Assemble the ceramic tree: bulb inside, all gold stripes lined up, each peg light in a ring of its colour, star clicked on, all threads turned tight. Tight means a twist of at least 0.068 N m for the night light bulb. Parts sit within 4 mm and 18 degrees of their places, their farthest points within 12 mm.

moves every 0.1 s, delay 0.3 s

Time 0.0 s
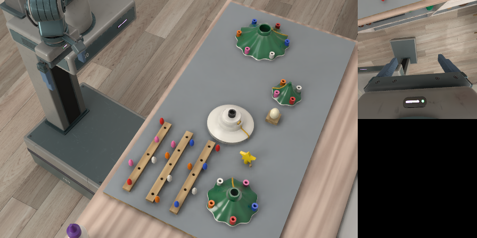C554 R424726451500600501444501417110e414627528

hold
B505500503
B518500509
B534501518
B546501526
B552501529
B551501527
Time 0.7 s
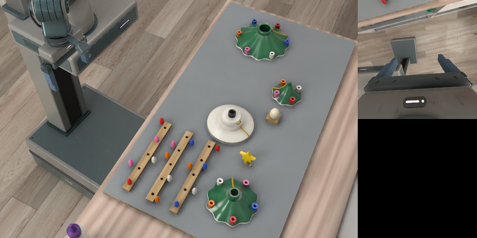C554 R432726448500600501446501416110e420627525

B544501524
B531501517
B514500507
hold
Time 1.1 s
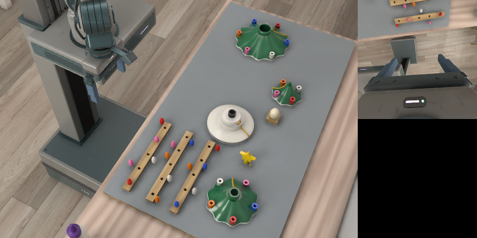C554 R457726440500600501452501412110e436627517

hold
R509500502 B501500501
R521502503499499501500
R536506505499495501500
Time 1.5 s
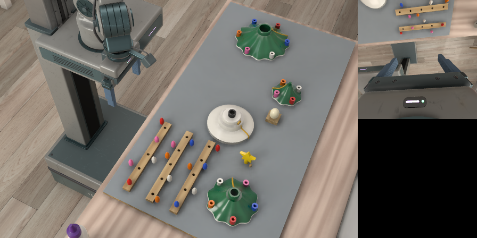C554 R463726439500600501454501411110e444627514

R545510508500490500460
R550513509500484500460
R551516508500479500460
R551517509500473499484
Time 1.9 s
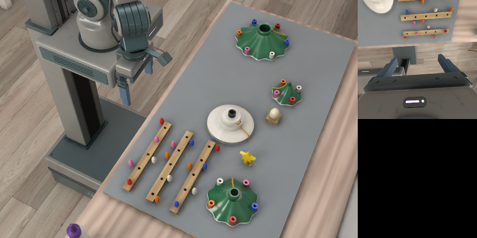C554 R475728441499600500459499409110e447627514

R550517509500467499500
R550517508500463500500
R549517508500460500500
R549517509500457500500
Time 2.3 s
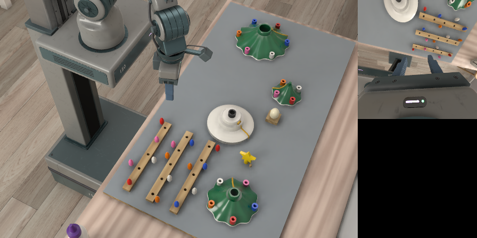C554 R497734445499600500494500400055e460630511

R547517509500456499500
R547517508500455499500e527515491
R548517508500455500500
R549517509500456500500
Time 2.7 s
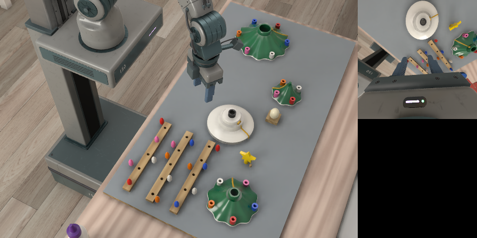C554 R518742448499600500553500415055e472635507

R548516508500458500500
R548517508500461499500
R549518508500464499500
R550519509500468500500
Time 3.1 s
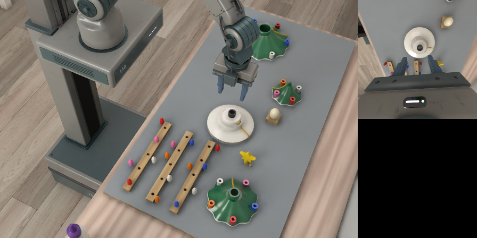C554 R542750452499600500596501473055e487644502

R548521508500472500500
R542526507500479499500
R534529506500485499500
R520525504500492500500e519522498
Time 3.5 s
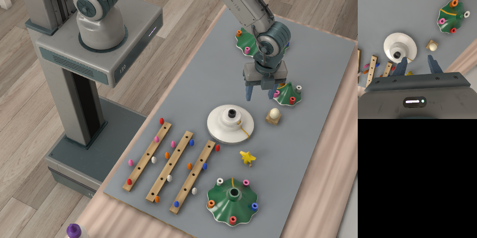C554 R563759456499600500598501522055e499656496

R509519502
R502509500
hold
hold
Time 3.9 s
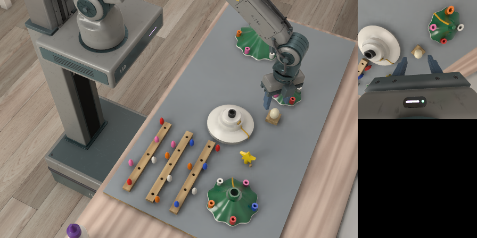C554 R573768458499600500593501535055e506664494

R500500500
R500501500500500499486
R500506499
R500512498
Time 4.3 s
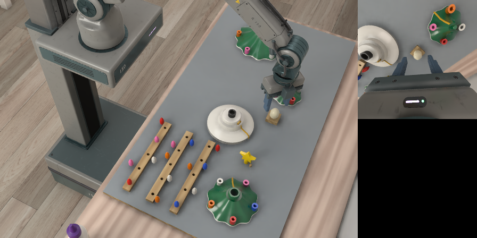C554 R573770458499600500594501535055e507666494

R501519499
R501522500
R500518500
R499511500
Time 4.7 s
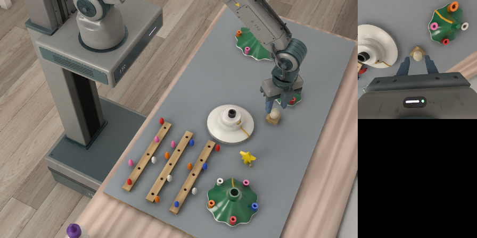C554 R573774457500600500594500535041e508667494

R500505500
hold
hold
R500499500500500500479
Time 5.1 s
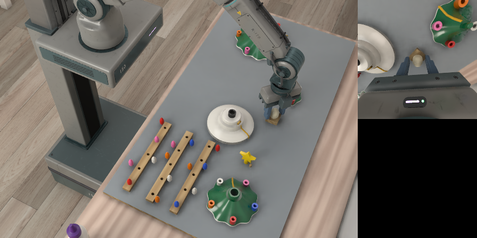C554 R573780457500600500594500535041e510671492

hold
hold
hold
hold
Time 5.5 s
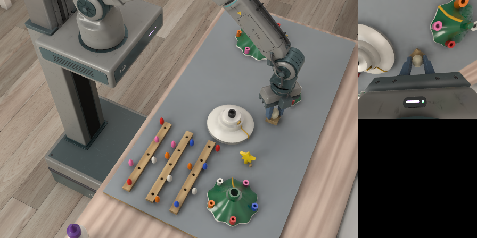C554 R573780457500600500594500535025e510671492

hold
R500493500
R498484500
R492475499499499500500
R484472497500497500500
R471473495500492501500
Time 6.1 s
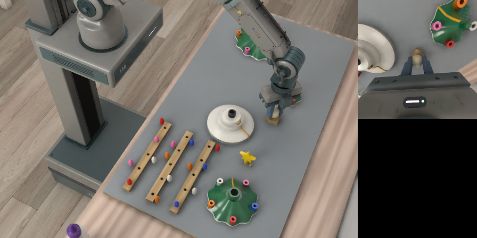C554 R573778457500600500594500535025e510670492

R460477493500488501500e472470500
R457481492500485500500e470471500
R458483492500484500500
R458486492500485501500
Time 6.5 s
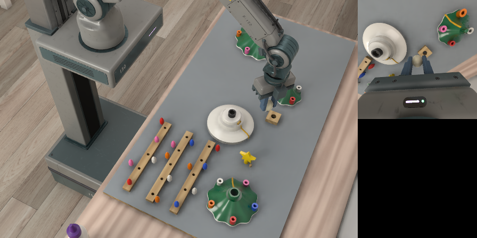C554 R561766456500600500589501545025e499657493

R460489493500487501500e468481492
R471496495500492501500e476488490
R483502497501497500500e487495492
R494504499501499500500e495499496
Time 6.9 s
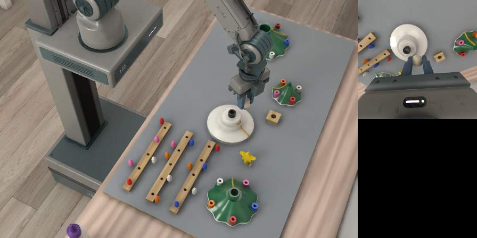C554 R546760452500600499578501562025e489649492

R498501500e498500499
hold
hold
R500506500
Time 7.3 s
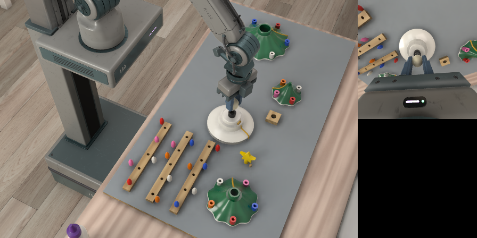C554 R539761451500600500575500566025e482646489

R500511500e503505493
R501512499e502505491
R501509499500504500500e501504493
R500505500500522500500
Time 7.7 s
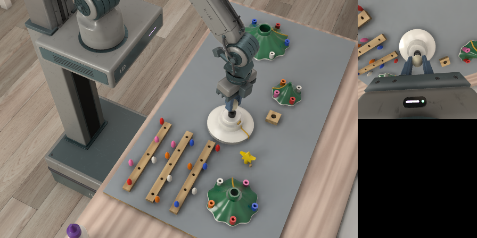C554 R539762452499600500575500566025e483647489

R500503500500542500500
R500503500500552500500
R500503500500554500500
R500503500500554500500
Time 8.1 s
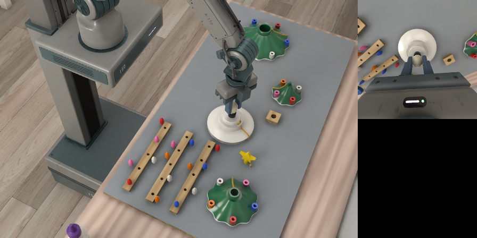C554 R539765451500600500588500548025e484648487

R500503500500554500500
R500503500500555500500e513502516
R500503500500555499500
R500503501500554499500
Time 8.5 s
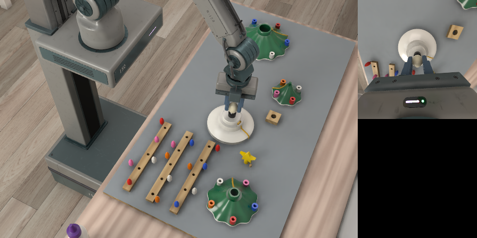C554 R539765451499600500592501462025e489648493

R500503501500554500500
R499503501500555500500
R499503501500555500500e514506517
R499503501500554500500
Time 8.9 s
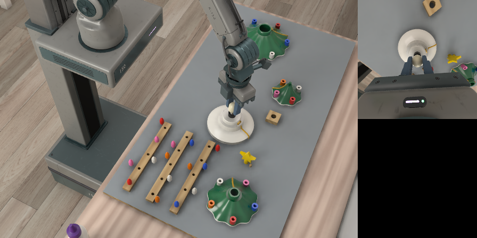C554 R539765451500600500537500407025e493649500

R499503501500554500500
R499503501500554500500
R499503501500555500500
R499503501500555499500e514510517
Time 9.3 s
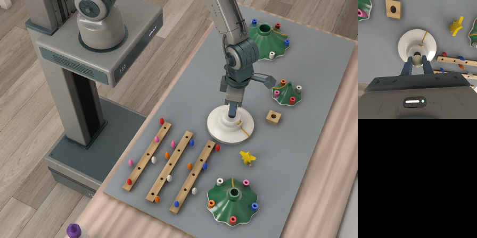C554 R539765451499600500458499409025e498651506

R499503501500554499500
R499503501500554500500
R499503502500554500500
R500503502500555500500
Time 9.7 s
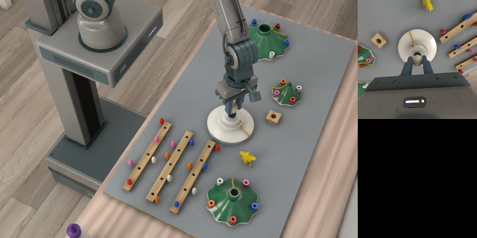C554 R539765451500600499409500458025e502654511

R500503502501555500500e515515516
R500503502500554499500
R500503502500554500500
R500503502500554500500
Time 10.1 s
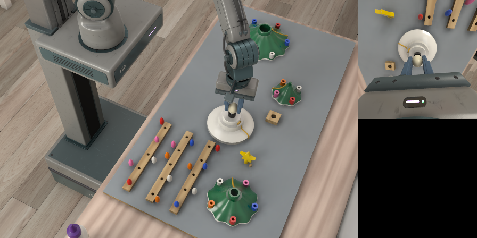C554 R539765451499600499407499536025e507658518

R500503502500554499500e513518514
R500503502500555499500
R500503502500555500500
R500503501500554500500
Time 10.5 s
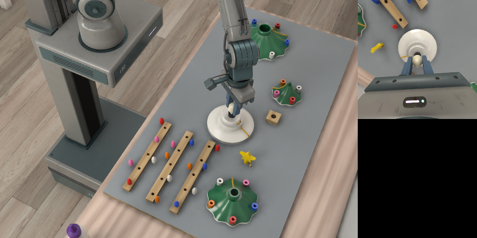C554 R539765451499600500461500592025e513664524

R500503501500554500500e511519511
R500502501500554500500e513524513
R500502502500553500500e513524513
R500501501500548499500
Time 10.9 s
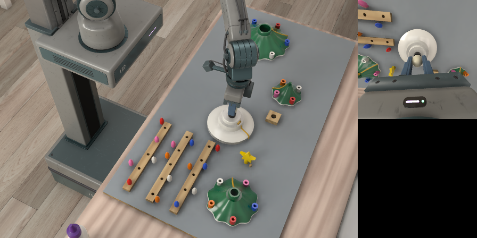C554 R539765451499600500539500592025e517671528

R500500501500539499500
R500500501500523500500
R500500501500509500500
hold
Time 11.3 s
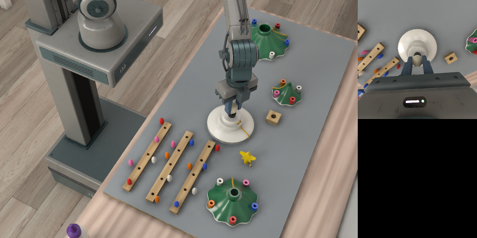C554 R539765451500600500591500542025e522679533

hold
R500500501500500500510
R500500501500500500508
hold
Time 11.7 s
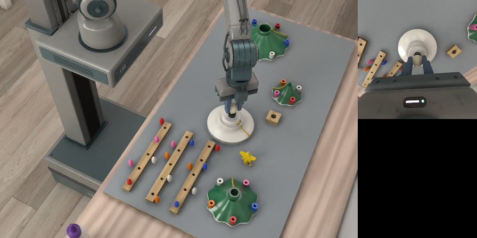C554 R539765451499600500596500529025e522681534

hold
R500500500500496500500e500502501
R500500500500477500500e498496498
R500500500500458500500
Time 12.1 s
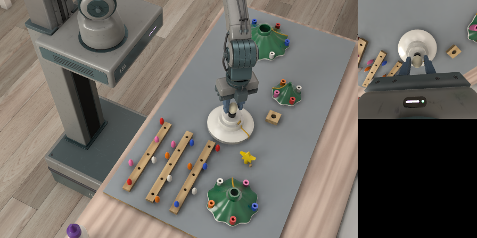C554 R539765452499600500596501529033e522681534

R499499499500449500500e493484492
R499500500500447500500
R500500501500446500500
R500500500500446500500e491485491
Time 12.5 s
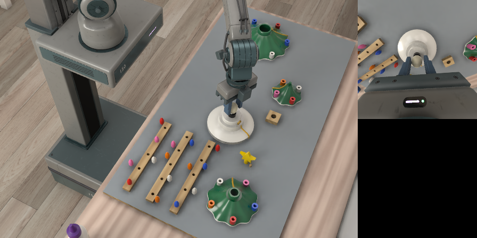C554 R539765452499600500575500566033e521679533

R500500499500446500500
R500500500500446500500
R500499500500447500500e490484489
R500499500500447500500
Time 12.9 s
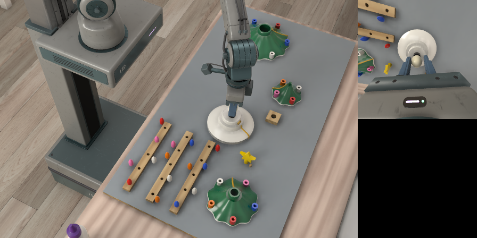C554 R539766452499600500495500600033e516670528

R500500500500446500500
R500500500500446500500
R500500500500447501500e490489488
R500500500500447501500
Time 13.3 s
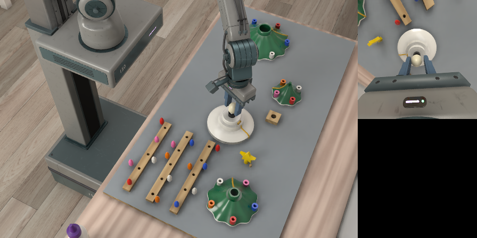C554 R539766452500600500432500573033e513665524

R500500500500446500500
R499499499500446500500e488489486
R500499500500447500500
R501500501500447500500
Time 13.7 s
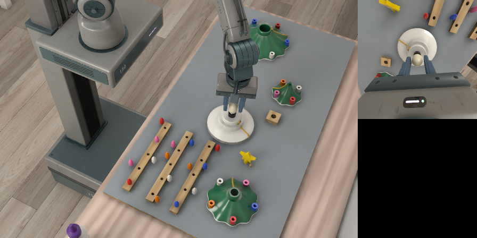C554 R539766452499600500400499491033e506657517

R500500500500447500500
R499500500500446500500
R500500500500446500500e490494487
R500500500500447500500
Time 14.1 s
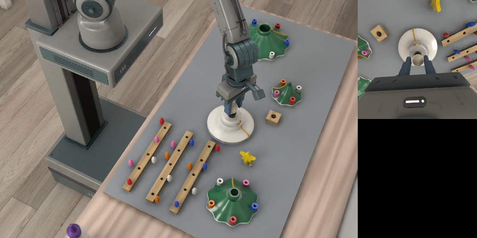C554 R539766452500600500429500429033e502654512

R500499500500447500500
R500499500500447500500
R500500500500447500500
R500500500500446500500
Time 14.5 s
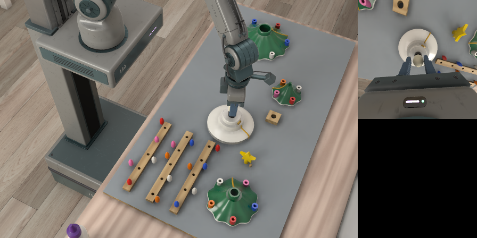C554 R539766452500600500502500400033e498651506

R500500500500446500500e491497488
R500500500500447500500
R500500501500447500500
R499500500500447500500
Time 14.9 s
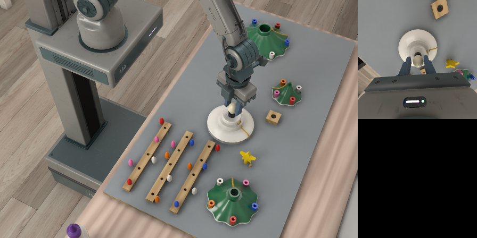C554 R539766452500600501573501432033e492649499

R499500500500447500500
R500500500500446500500
R500500500500446500500
R499500500500450500500e486501482
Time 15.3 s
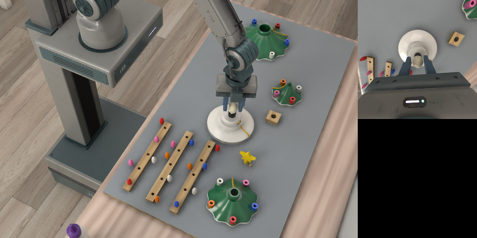C554 R539766452499600501600501505033e488648493

R500500500500469500500
hold
R501500501500499500500
R500500500500500500487
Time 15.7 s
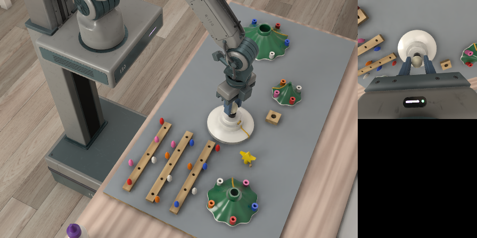C554 R539766452499600500570501572033e483648486

hold
hold
R500500501
R500500501500504500500e498499497
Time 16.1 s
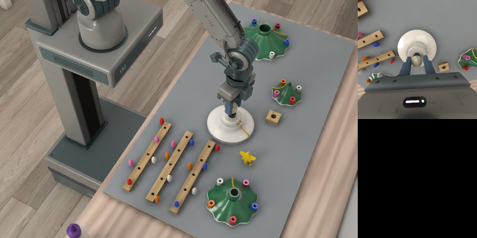C554 R539766452499600500567501574025e482649485

R500500501500523500500e498500497
R500501501500543499500
R500502500500553500500
R499502500500555500500
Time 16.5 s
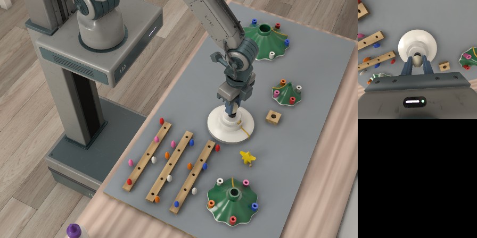C554 R539766452499600500572501570025e482648484

R499502500500555500500
R499502500500554500500
R499502500500554500500
R498502500500555500500
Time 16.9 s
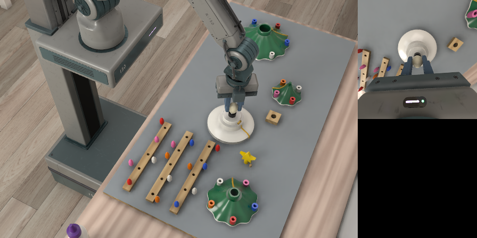C554 R539766452499600500600501499025e484648488

R498502500500555500500e513502516
R498502501500555500500
R498502501500555500500
R498502501500555500500
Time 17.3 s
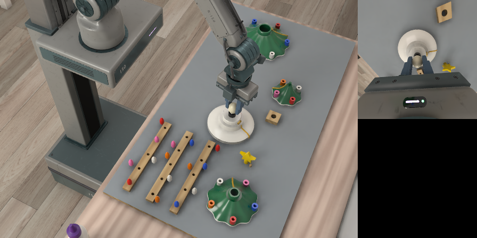C554 R539766452500600500561500420025e490649495

R498502501500555500500
R498502501500554500500
R499502501500554500500e513506517
R499502501500555500500
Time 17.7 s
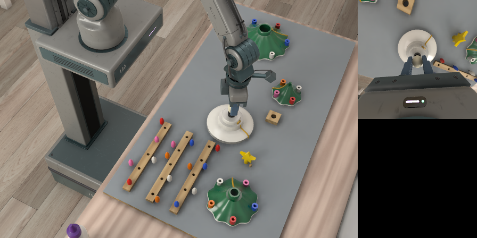C554 R539766452499600500493500400025e493649500

R499502502500555500500
R499502502500555499500
R499502502500555500500e514509517
R500502502501554500500
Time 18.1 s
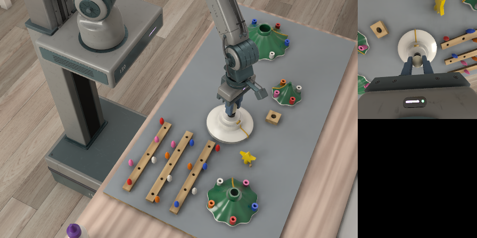C554 R539766451499600500423499437025e499652506

R500502502501554500500
R501502502500555500500
R501502502500555500500e515514517
R501502501500554499500
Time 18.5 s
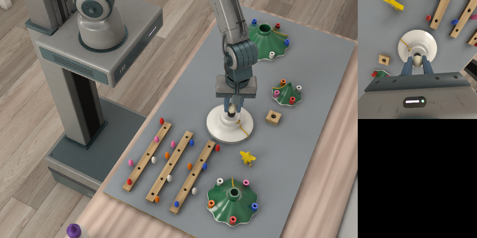C554 R539766451499600500401499513025e504655513

R501502501500554499500
R501502501500555499500
R502502500500555499500e514517515
R502502500500554500500
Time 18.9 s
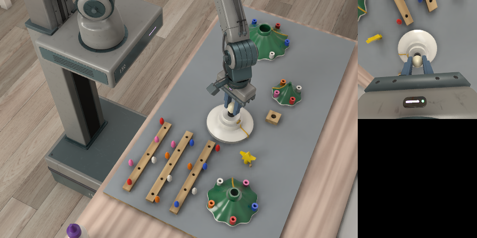C554 R538766452499600500441499581025e509660520

R502502500500554500500
R502502499500555500500
R501502499499555500500e514524515
R501501498499554500500
